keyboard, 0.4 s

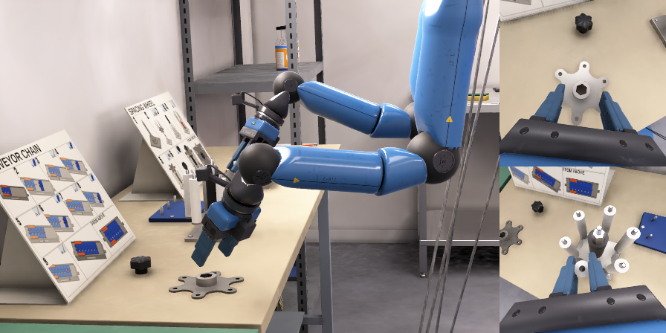R -50 358 1813, -59 78 -22, -35 0 94, 22. L -93 447 1455, -43 81 39, 67 0 74, 61. Base. Camera 517, -1 19 98, 100 5 0

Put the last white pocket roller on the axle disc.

R> f26 x12
